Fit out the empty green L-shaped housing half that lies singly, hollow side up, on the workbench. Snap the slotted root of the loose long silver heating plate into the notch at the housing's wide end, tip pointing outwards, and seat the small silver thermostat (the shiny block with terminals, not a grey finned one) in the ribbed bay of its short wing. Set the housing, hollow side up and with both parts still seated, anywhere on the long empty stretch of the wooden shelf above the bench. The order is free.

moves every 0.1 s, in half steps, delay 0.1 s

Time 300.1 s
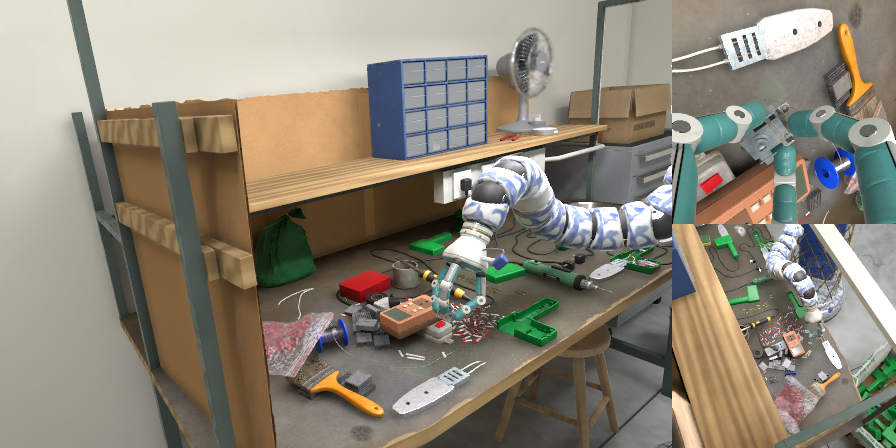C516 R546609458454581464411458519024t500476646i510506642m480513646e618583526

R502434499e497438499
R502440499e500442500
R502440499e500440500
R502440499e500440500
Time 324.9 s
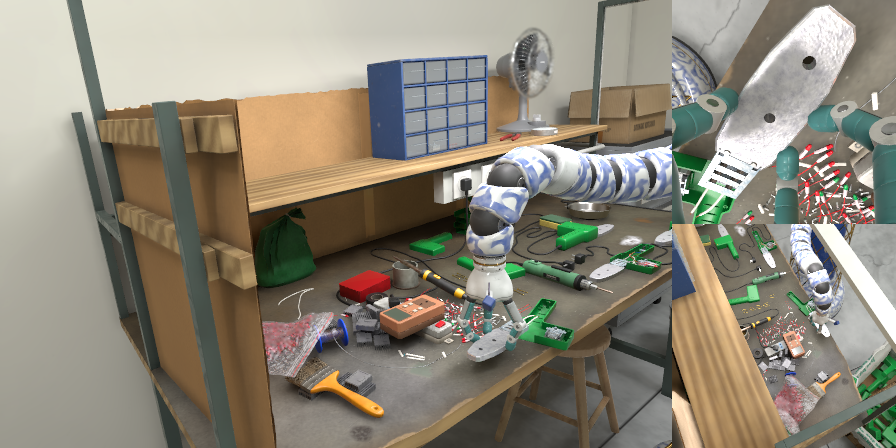C516 R568627459500600500431500573048t500456647i520516644m479515644e624557494

R554510528498476494500e497532581
R543514522498480494500e499530558
R529514514498486494500e499526537
R516508507t500533489i499478495m500480495
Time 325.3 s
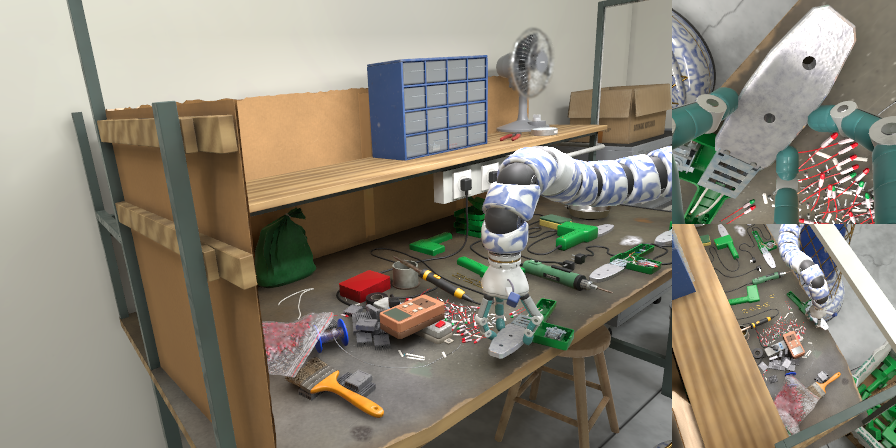C516 R577628463502600500422501562048t500456647i520516644m479515644e624562507

hold
hold
hold
hold
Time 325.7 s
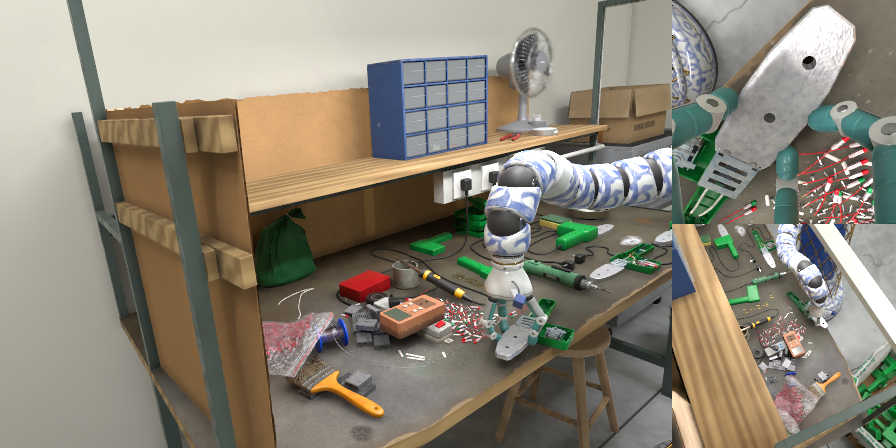C516 R579630464503600499420503559048t500456647i520516644m479515644e624564509

R498498501
R496500501501500502500
R498502501
R500506500501498502500
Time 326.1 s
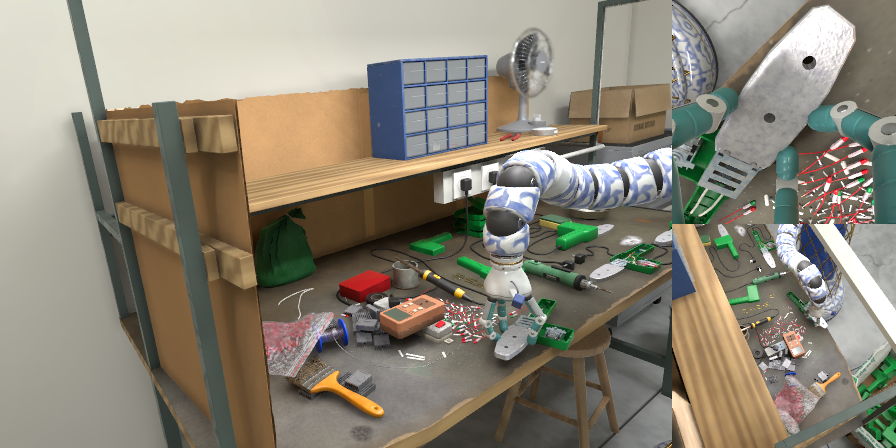C516 R579630464503600499420503560048t500456647i520516644m479515644e624564509

R500508500
R502508499
R502508499
R502510499
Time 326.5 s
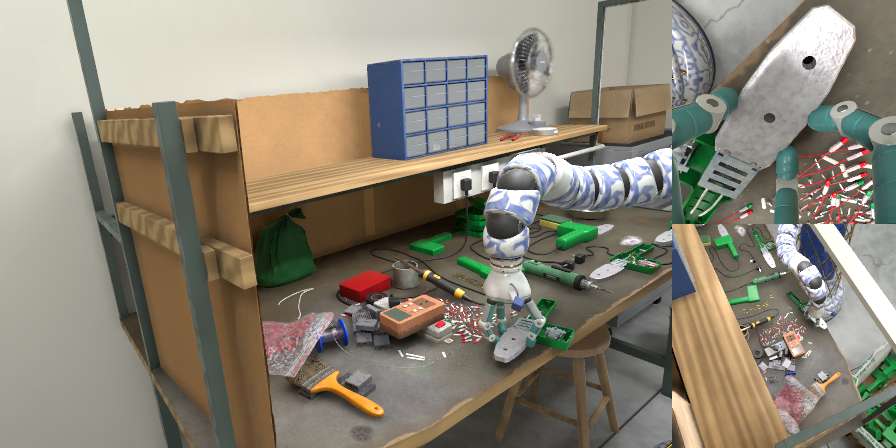C516 R578632464503600499419502559048t500456647i520516644m479515644e624565509

R501510497
R501510497
R501510497
R502510499
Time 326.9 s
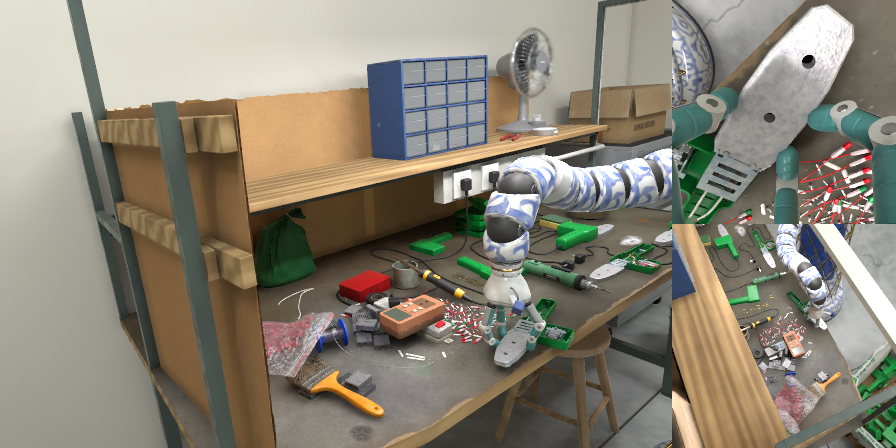C516 R578633464503600499419502559048t500456647i521516644m480515644e625567509

R502494499m499481497
hold
hold
hold
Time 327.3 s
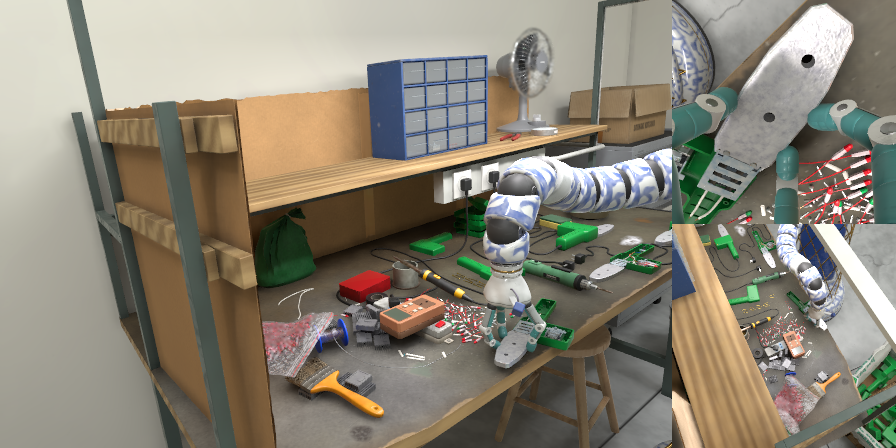C516 R579634464503600500419502559048t500455647i521516644m480515644e625567509

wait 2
R499498498
R501500497500502500500
R501502497501504502500
R501506497
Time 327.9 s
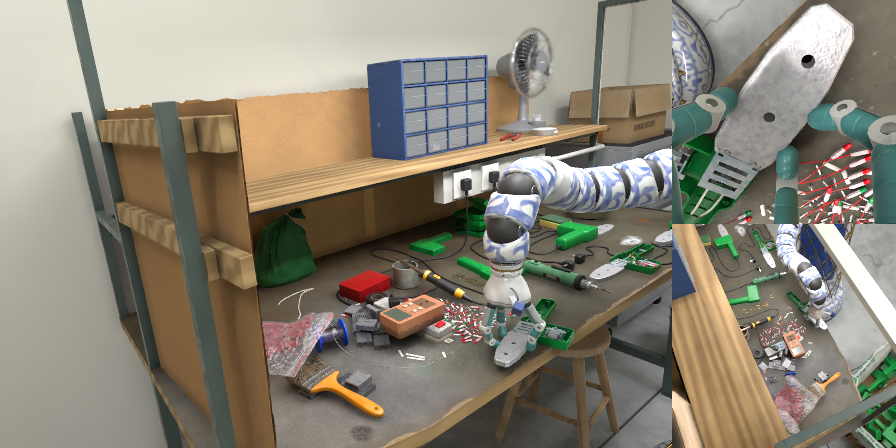C516 R578633464502600499419502559048t500455647i521516644m480515644e625567509

R501508497
R502508499
R502506499
R502506499
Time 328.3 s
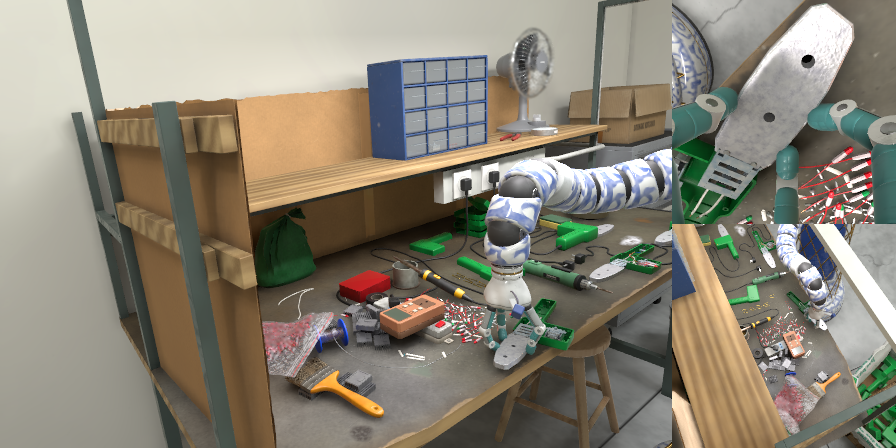C516 R578635464502600499420502560048t500455647i521516644m480515644e625568509

R502506499
R502506499
R502504499
R502504499
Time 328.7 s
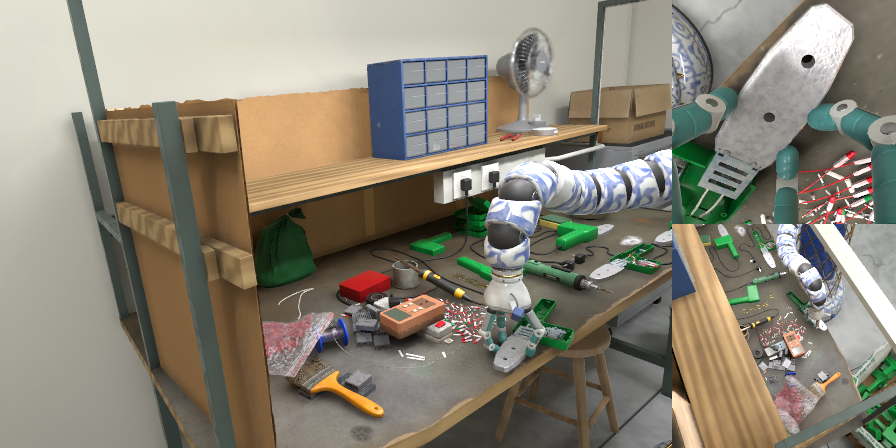C516 R578636464502600499420502560048t500455647i521516644m480515644e625569509

R502504499
Re495516498
hold
R502498499
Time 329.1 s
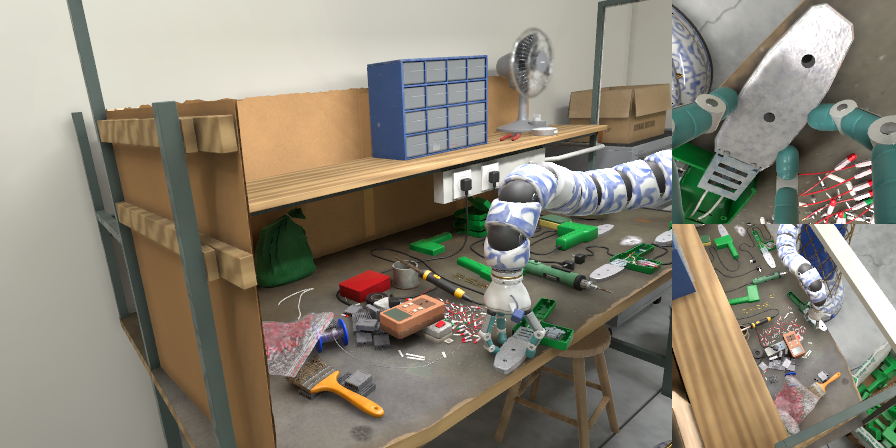C516 R578637464502600500420502560048t500455647i521516644m480515644e625569509

Re501488502
hold
hold
R502498499
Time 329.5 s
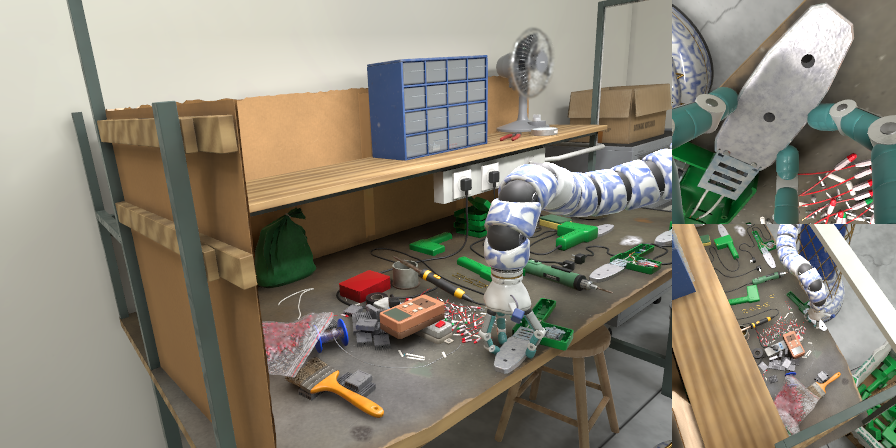C516 R578637464502600499420502560048t500455647i521516644m480515644e625569509

hold
R502500499t500518496i498490497m500491498
Rt500501500i499500500m501500500
Rt500498500i502501500m498501500
Rt500496500i504501500m496502500
Rt500493500i515506501m484506501
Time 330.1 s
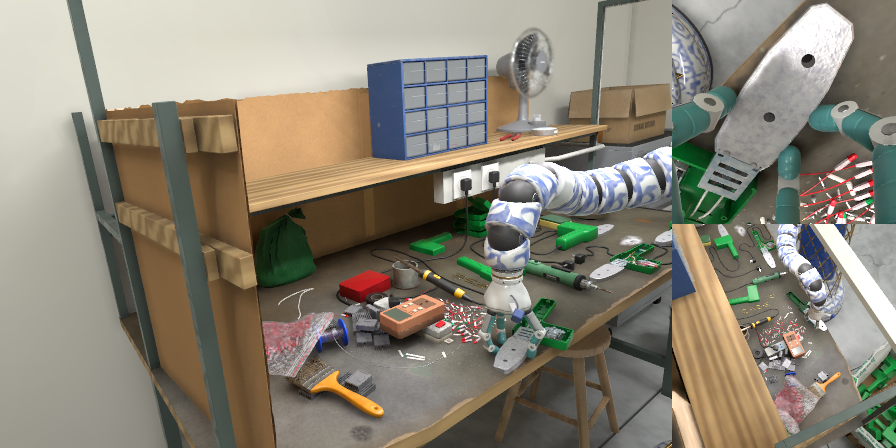C516 R578637464502600499420502560050t500453647i521517644m480517644e626569508

Rt500493500i520507502m479508502
Rt500498500m484505502
Rt500504500i508502501m493502501
Rt500507500i504501501
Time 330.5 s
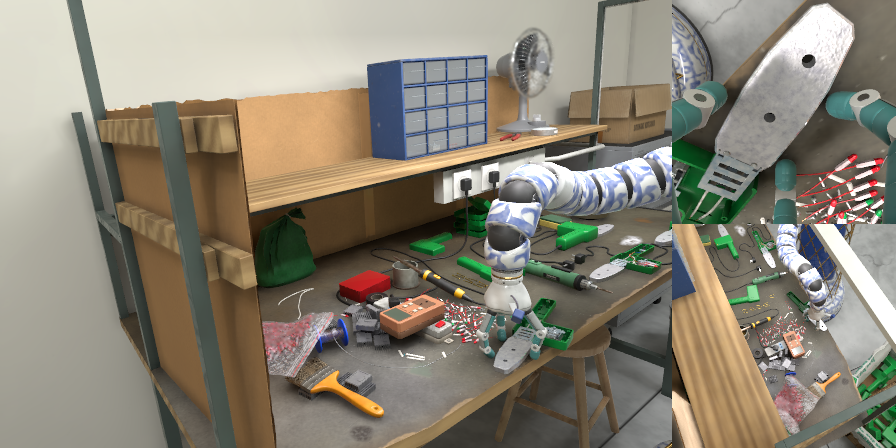C516 R578637464502600499420502560079t500447647i537523646m462523646e626569509

Ri503500501
hold
hold
R502490499i503500500m499500500
R504474499t500502499
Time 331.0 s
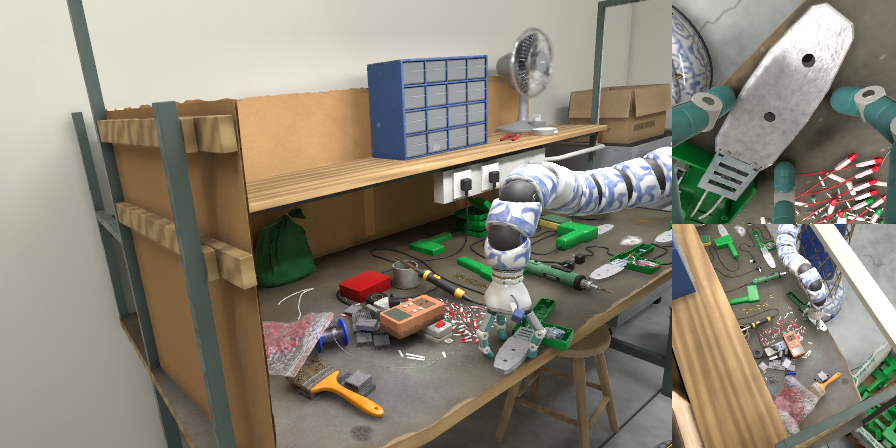C516 R578637464501600499420502560077t500453647i540523647m461523646e626569509

R515458494498500501500i501500500
R532450490493502503500i499500500
R546462486489504504500i498500500
R553484486488504502500t500499501
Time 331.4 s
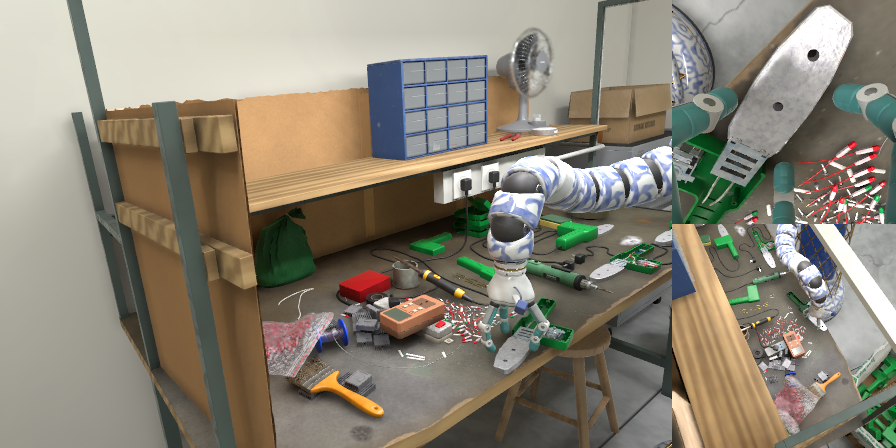C516 R580632463501600498420502561077t500455646i542523647m460523646e625567511

R547506488490504502500
R534520493
R520520496496502500500
hold
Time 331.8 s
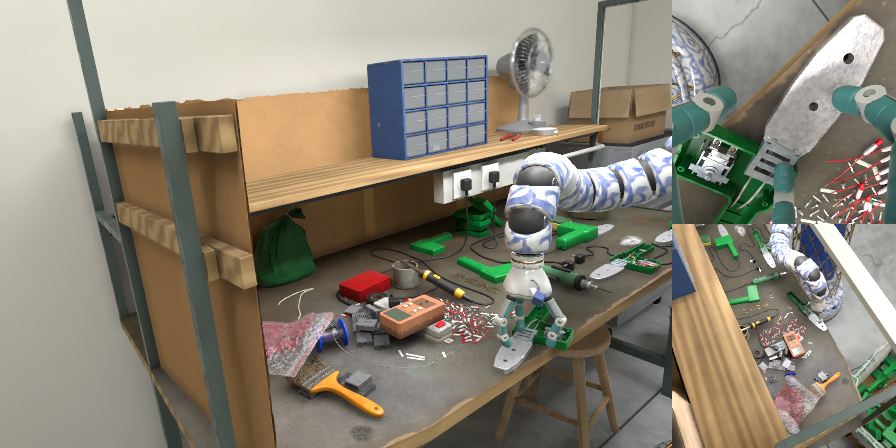C516 R588631462498600493422503562077t500454647i540523647m460523646e628569518

hold
hold
hold
hold
hold
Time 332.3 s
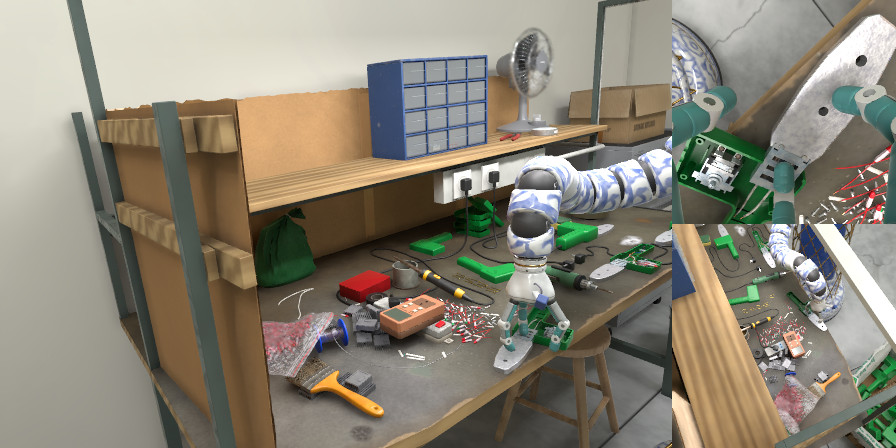C516 R589632461499600492422504562077t500454647i540523647m460523646e629570519

R501498497
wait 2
R501502497
R501508497
R501512497
R501514497
R501516497m500500501
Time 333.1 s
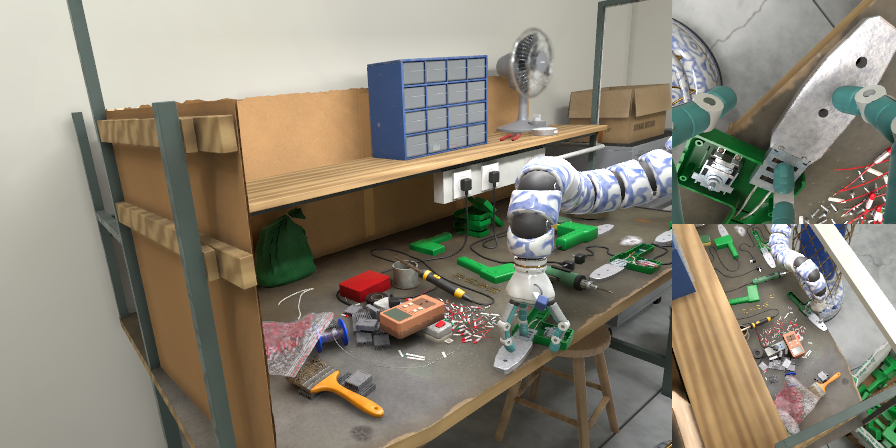C516 R589633461499600492422504562077t500454647i540523647m460523646e629570518

Rm500500502
R500514496
R500514496m500501503
hold
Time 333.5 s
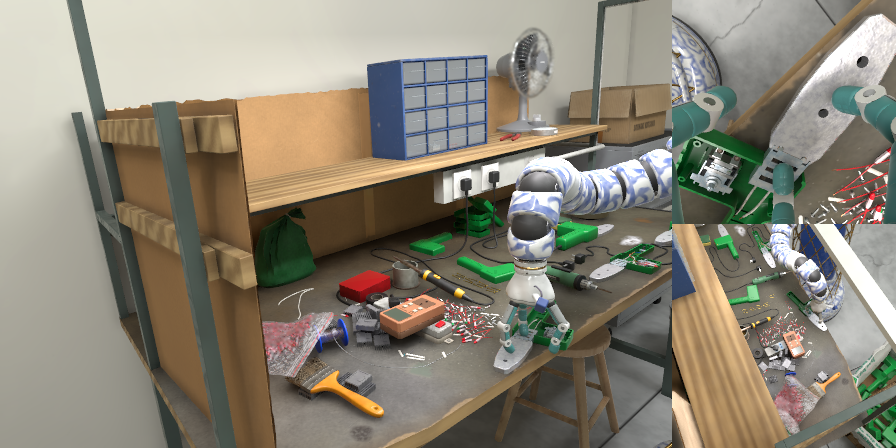C516 R588633461499600494422503563077t500454647i540523647m460522645e629571517

R503514497
Rm500501503
hold
R501514497
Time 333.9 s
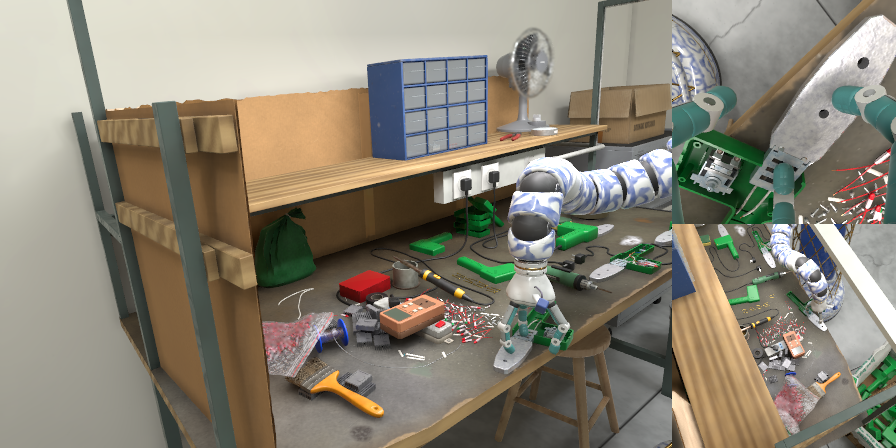C516 R589633461499600494422503563077t500454647i540523647m460523645e629571516

Rm500501504
R499498498500500500500t500498500i501501500m498502504
R496490500496500500500m498502503
R486482501t500496500i503502500m495503502
R461480509498500501500m495504500
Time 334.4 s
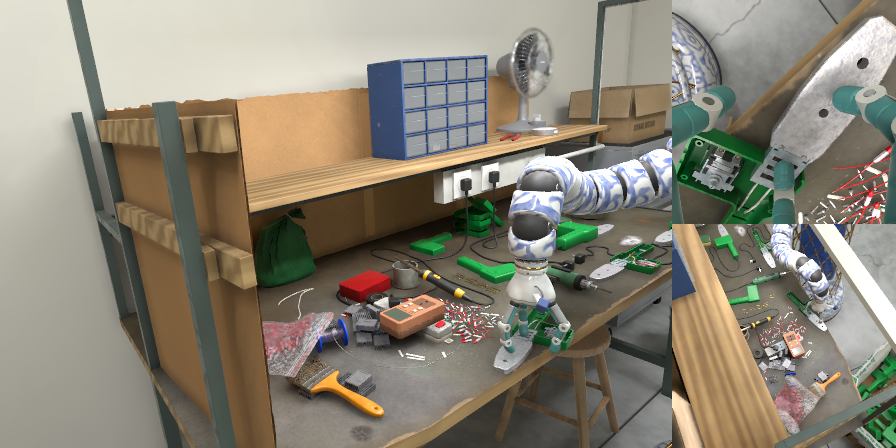C516 R588633461499600495422503562078t500452647i541524647m460523649e629570515

R442484512506500500500m498501499
R446510510m500500498
R466534507506500500500
R486540501
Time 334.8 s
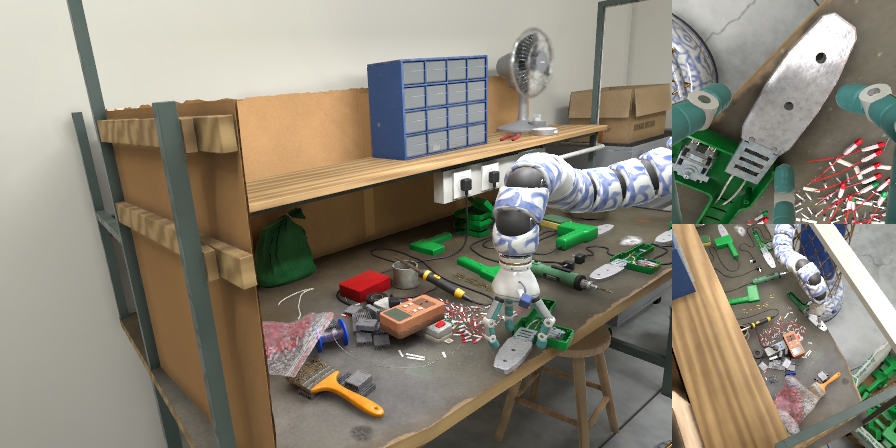C516 R581631463500600496422503562085t500450647i543525647m456526648e625568512

R496536501m500500499
hold
R500510500
hold
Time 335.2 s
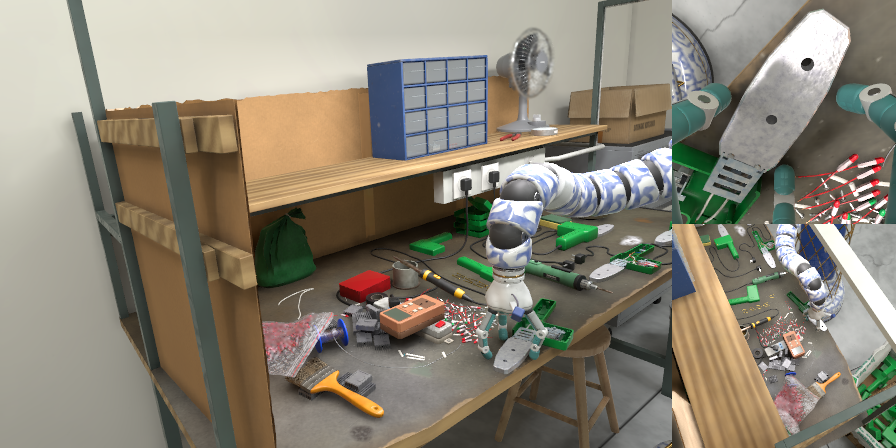C516 R578637463500600497422502562084t500450647i543525647m457525646e626570510

hold
hold
Rt500506500i495497500m505497501
Rt500512500i490494500m511494501
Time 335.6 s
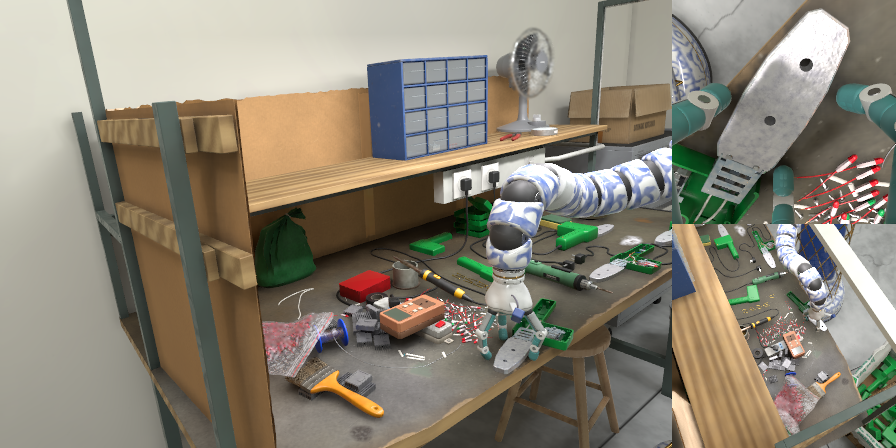C516 R578637463500600498422501562084t500450647i543525647m456525646e626571510

Rt500512500i490494500
Rt500501500i490494500
Rt500497499i500499500m511494500
R503504497i501500500m511494500
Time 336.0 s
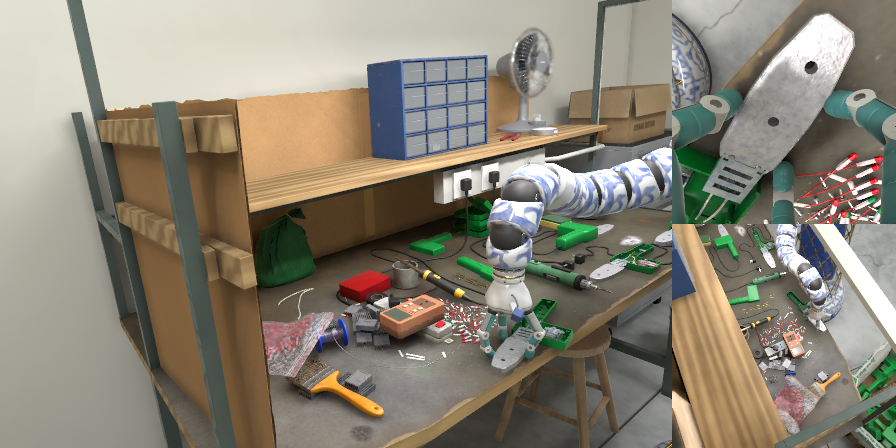C516 R578637464500600498422501563069t500457647i534520647m460522647e626570509

Rt500508499i493495498m507497499
Rt500520496i479487493m519489494
Rt500529491i468481485m531483487
Rt500529490i469479484m531481486
Rt500529489i476478486m522481489
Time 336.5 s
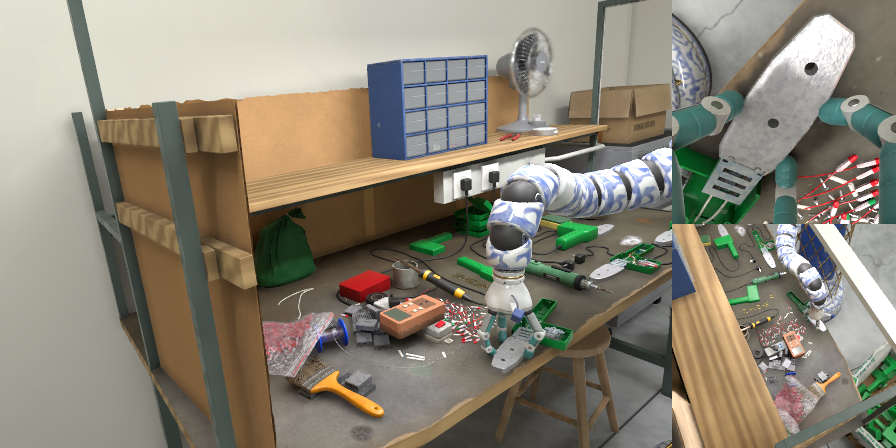C516 R578637463500600498422501562055t500460646i525520645m472520645e626571510

Rt500530489i483477488m512480492
Rt500528490i484476488m510479493
hold
Ri485475489m510479493
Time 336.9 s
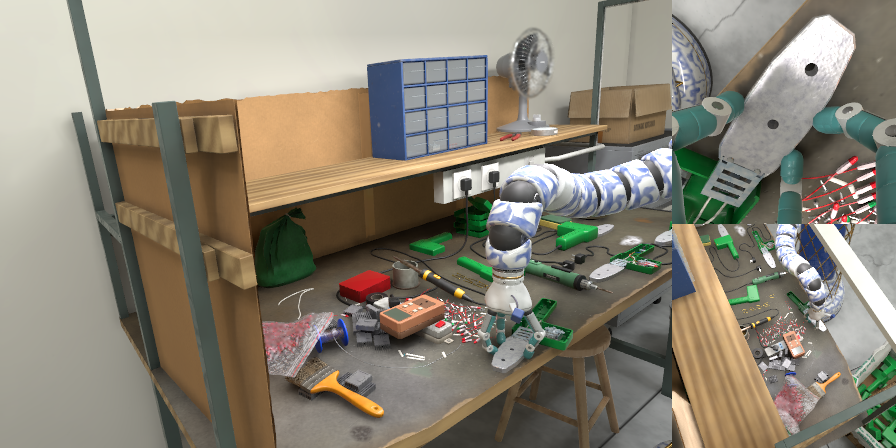C516 R578637463500600497422502562050t500460646i521520644m478520643e626571510

hold
Ri486475489m509479493
hold
Ri487475490m507478494
R504498499
R504494499
R502488499t500530490i489475490m506479494
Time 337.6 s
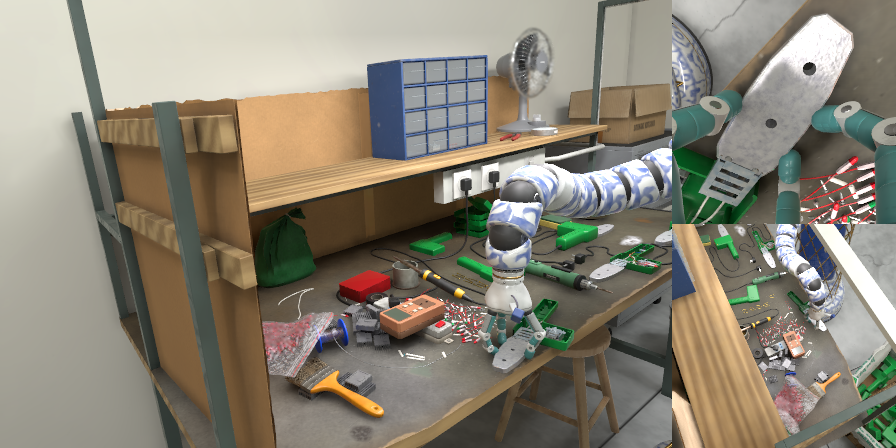C516 R578637463500600497422502562050t500459646i521519644m477518644e626571510

R502482499
R502474499i490475490m505479494
R502470499i491474490m504480494
R499476498t500532489i493474491m504480495
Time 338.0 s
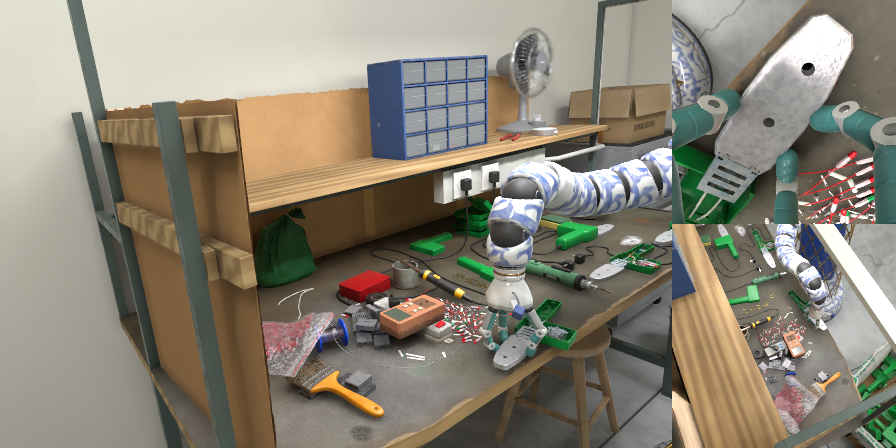C516 R579635463500600497422501562050t500457646i520518644m476516644e626570511

R499484498
hold
Ri494475492m504480494
hold
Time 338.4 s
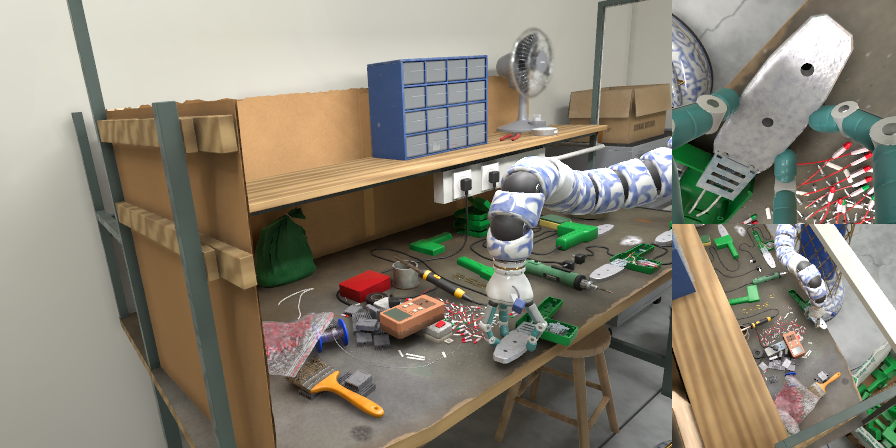C516 R579632463499600497422501562050t500457646i520517644m476516644e625568511

hold
R496484491501498497500
R488468481
R478446466500494500500
R471430458500488500500e483448444
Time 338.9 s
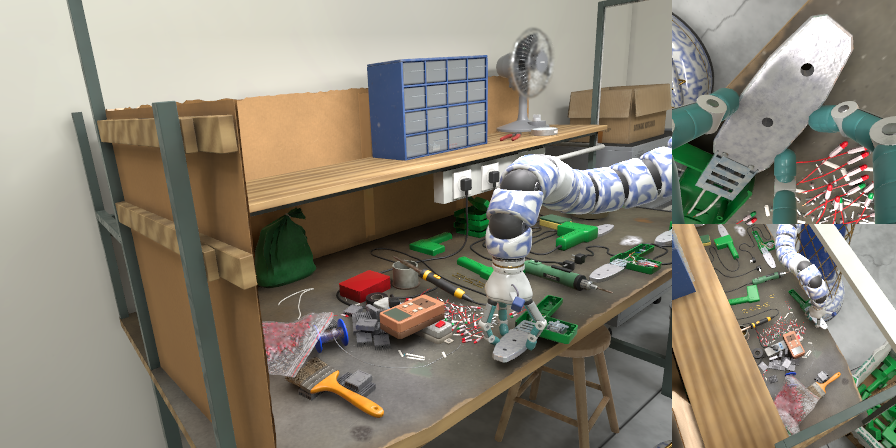C516 R578631462500600497421502562050t500456646i520517644m476515644e624567509

R463416454503480501500e481432428
R456404453503474501500e485412411
R454402458503466501500e493404404
R456408470503458501500i495475492e502408411
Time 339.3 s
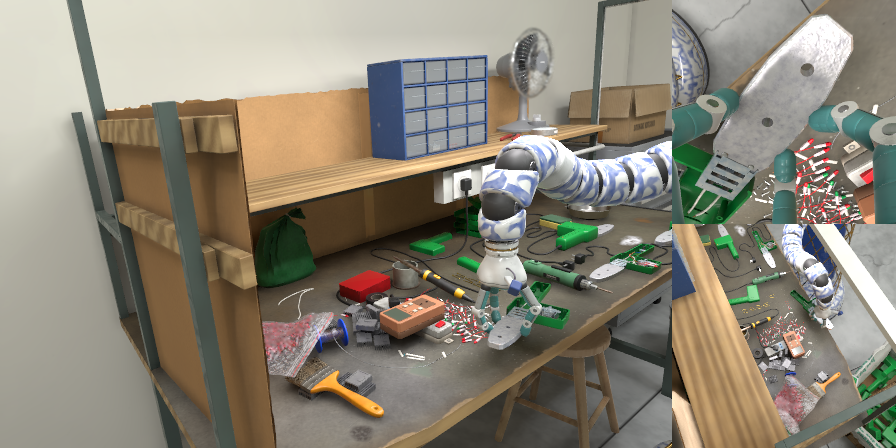C516 R571618455500600497416501554050t500456646i520517644m476515644e621557499

R457414484501450502500e500414418
R460426503503442503500e502426433
R461436515503438503500e496438450
R465448533503436503500e492450473
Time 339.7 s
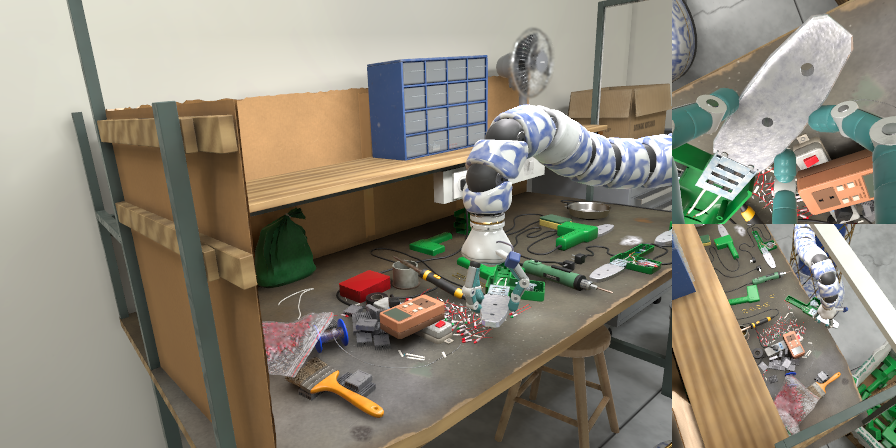C516 R563604452500600497405501530050t500456646i520517644m476515644e620542485

R467456541503434503500e490460491
R472468549505434502500e489472504
R473472553503434503500e488476513
R474474555503434503500e486480518
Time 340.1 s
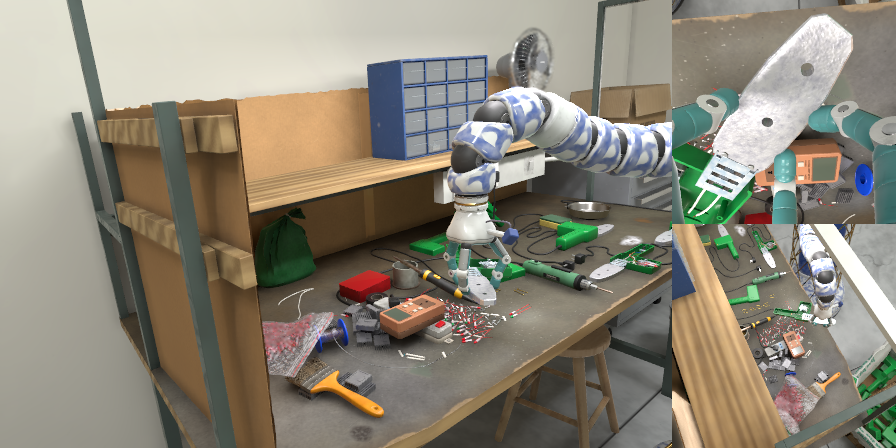C516 R557597458499600498400499493050t500456646i520517644m476515644e619535482

R474476555503434503500t500533488i496475493e483482517
R473476551505434502500e484482513
R473476547505432502500e482482509
R469474542505432502500e479480506
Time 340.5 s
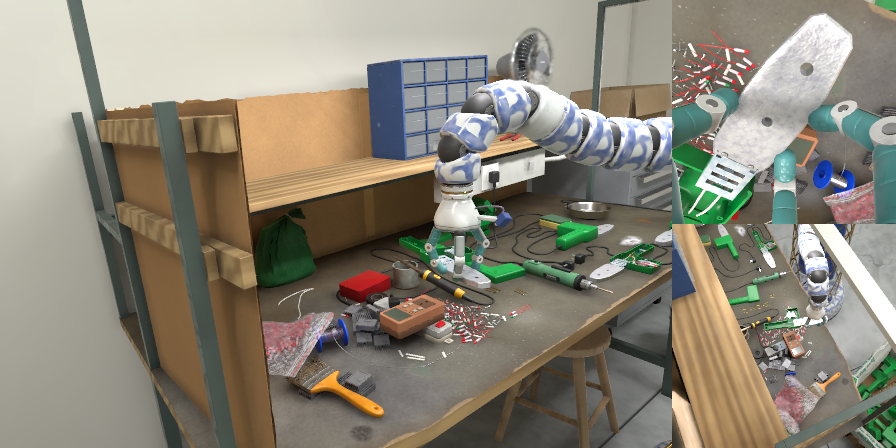C516 R553593467498600499410498456050t500456646i521516644m476515644e616532485

R468472540504434500500e474478506
R466470535504434500500e471476503
R463470532505434502500e468478502
R461470528505434502500e468478502
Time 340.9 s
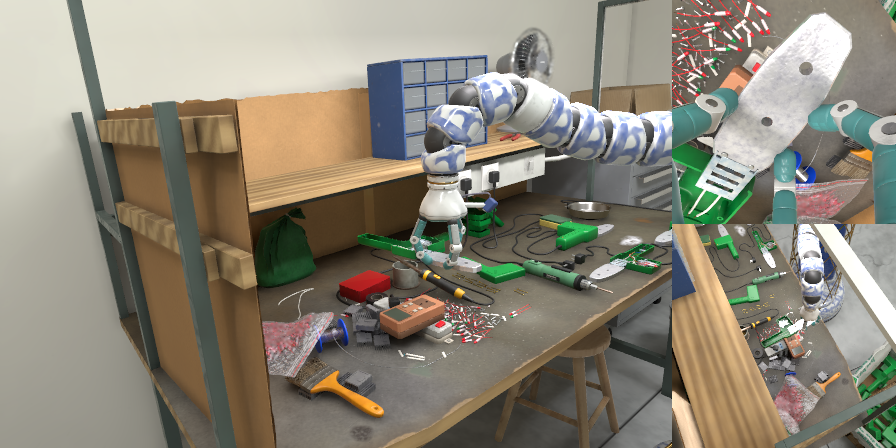C516 R547589474498600500433499426050t500456646i521516644m476515644e612528487

R459468520503434503500e465474499
R453466518503434501500e460462492
R451466512504434500500e459454484
R448464509504434500500e455442479
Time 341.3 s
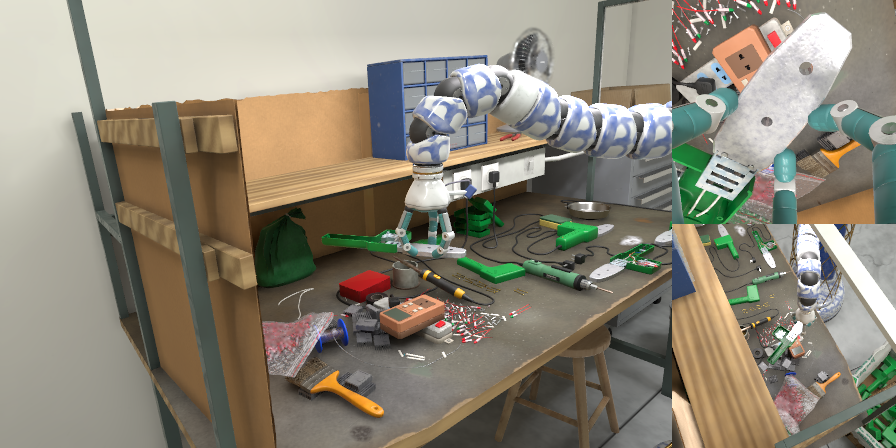C516 R540584478497600501466500406050t500456646i521516644m476515644e607524486

R447458508505434502500e460430479
R447454514505436502500e457420484
R450450521505438502500e460422501
R454440541503438503500e459438522
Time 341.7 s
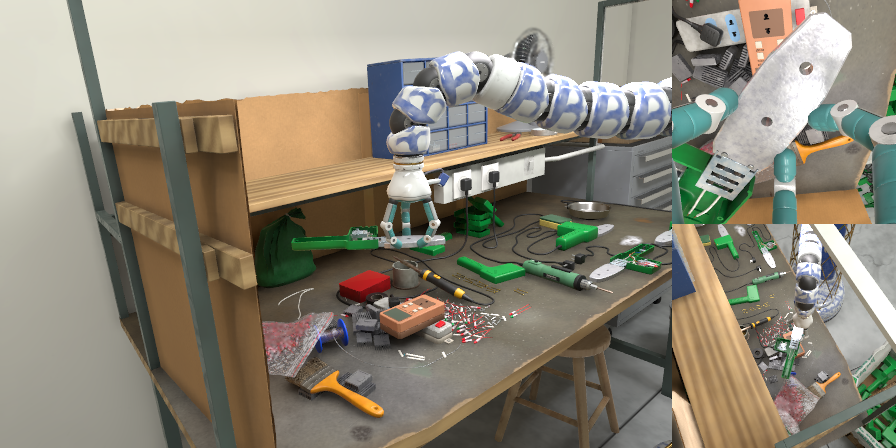C516 R531579480497600502503502400050t500456646i521516644m476515644e599513483

R458432563503436503500
R466420590503442503500
R479416611503450503500
R499416625503462501500
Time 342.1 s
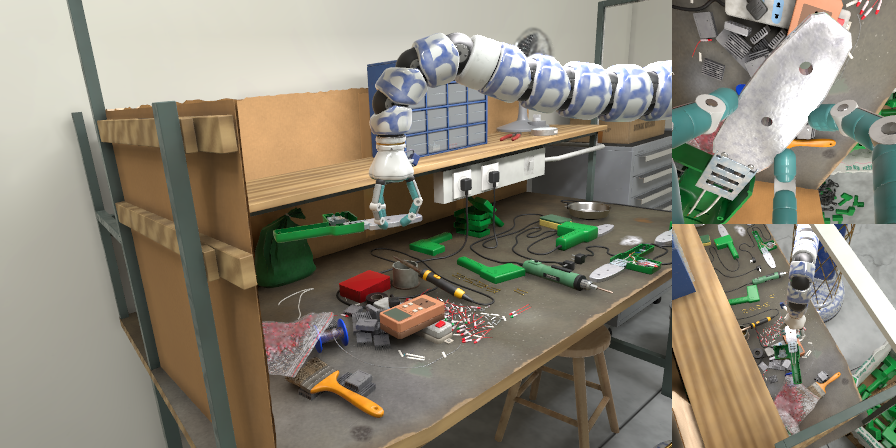C516 R523569489495600502538504408050t500456646i521516644m476515644e592504489

R510418631503472501500t500534488i496476494m503481495e500452571
R520422634502480499500e506436564
R524428634502484499500
R522436640502486499500
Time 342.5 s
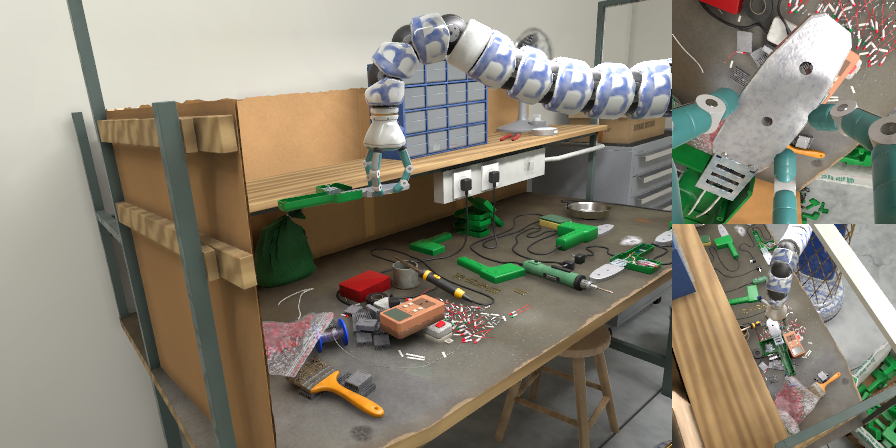C516 R523555510494600503555505417050t500456646i521516644m476515645e592497502

R519442643500488500500
R510454648501490502500
R504466649
R495484648503496501500
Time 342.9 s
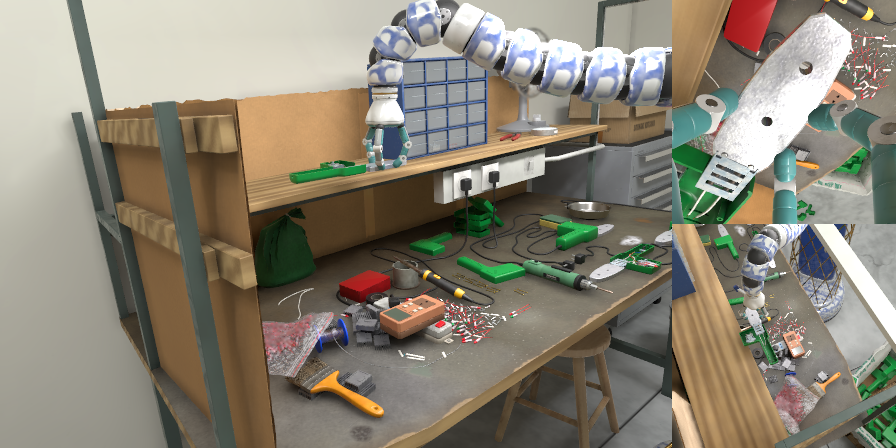C516 R526546534495600502561505421050t500456646i521516645m476515645e592488515

R488496642
R485506628
R488510614e483456595
R489508594e486462580
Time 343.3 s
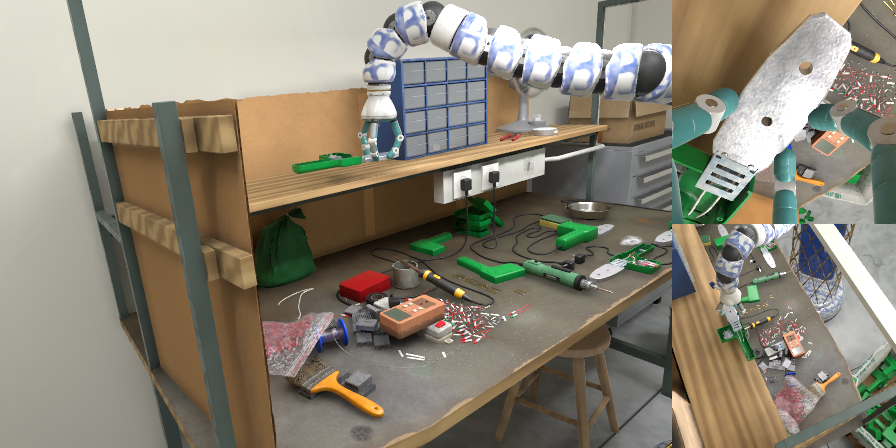C516 R525545558495600503562505422050t500456646i521516645m476515645e589485532

R494510578e488490569
R496510557e492506552
R497512537e492510540
R499508520e496504523
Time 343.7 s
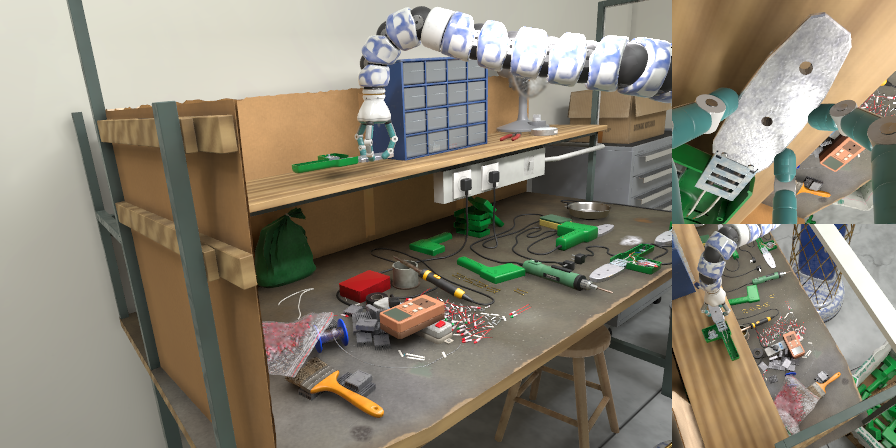C516 R523547573495600503562505422050t500456646i521516645m476515645e587481544

Re498504511
hold
hold
hold
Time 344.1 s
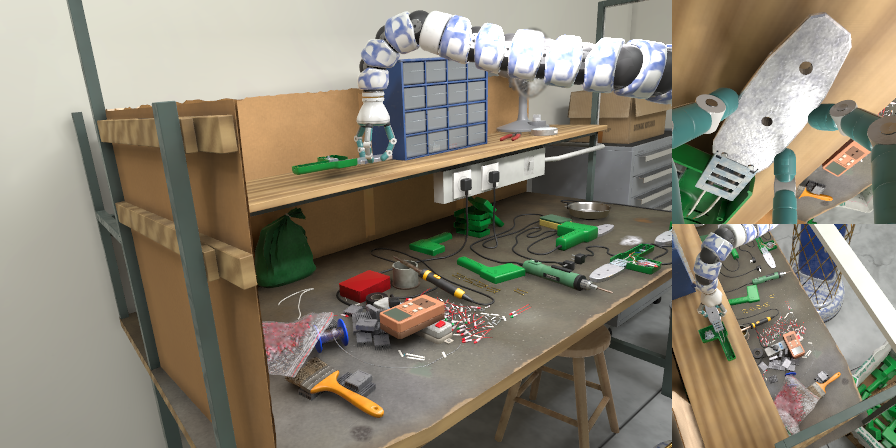C516 R522549576495600503562506422050t500456646i521516645m476515645e587482546

hold
R503496497
hold
R503500497
R502504499498500501500
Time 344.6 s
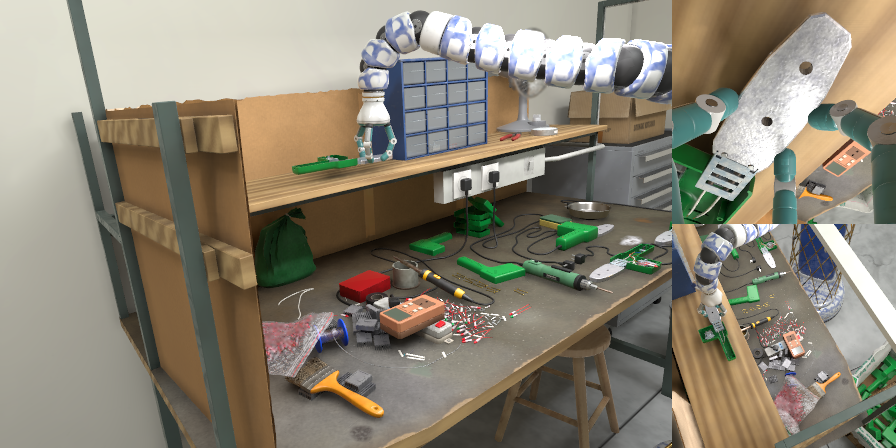C516 R522549576495600503562506422050t500456646i521516645m476515645e587482546

R502506499
R502506499
R503506497
R502506495
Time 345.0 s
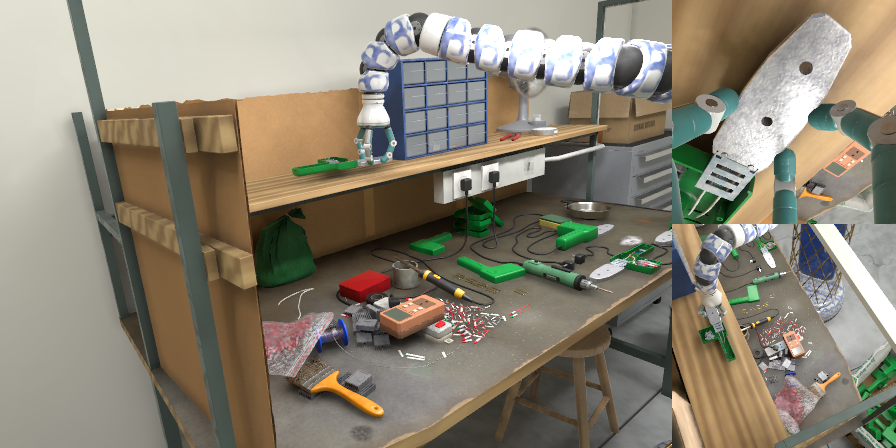C516 R522551576495600502562505422050t500456646i521516645m476515645e587483547

R503508497
R503508497
R503508497
R503508497
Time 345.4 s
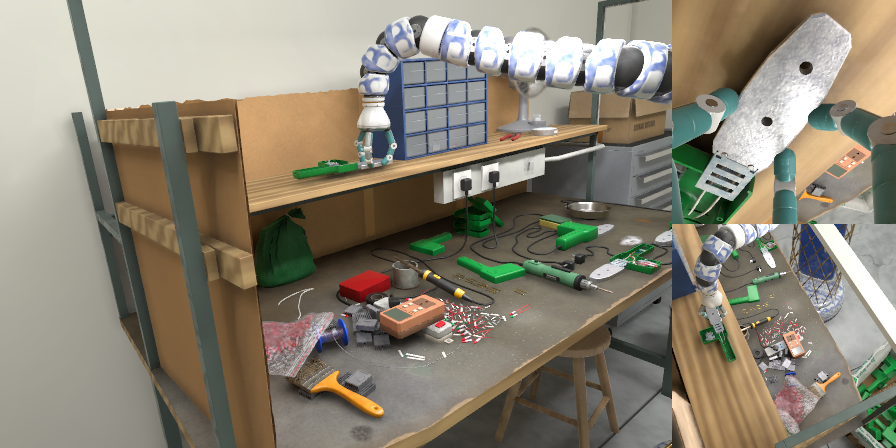C516 R523552576495600502562505422050t500456646i521516645m476515645e587484546

R501508497
R501508497
R503506497
R503506497
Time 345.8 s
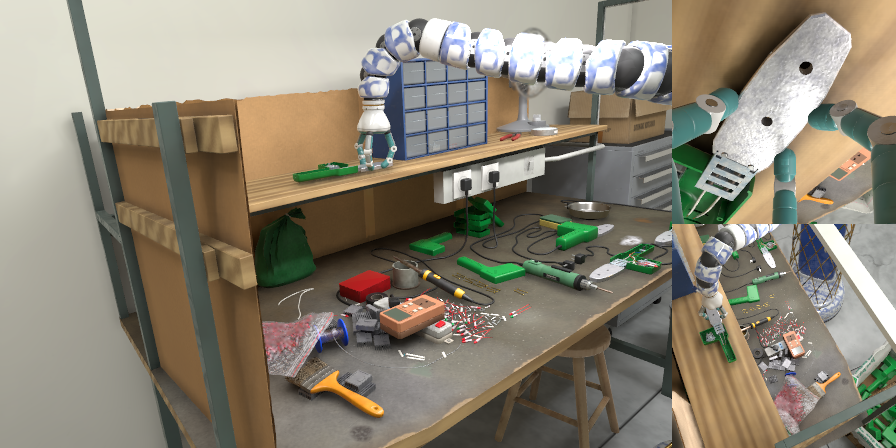C516 R522554576495600502562505422050t500456646i521516645m476515645e587485546

R503506497
R503508497
R503510497
R501496497
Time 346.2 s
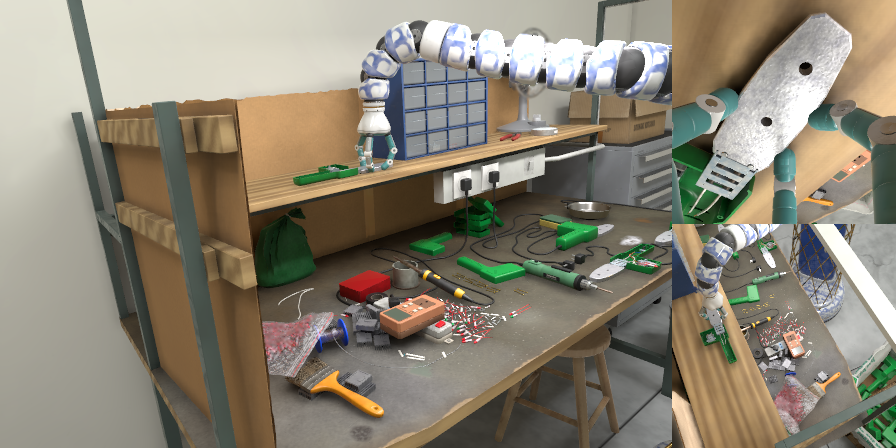C516 R523555576495600502562505422050t500455646i521516644m476515645e587486546

hold
hold
hold
hold
hold
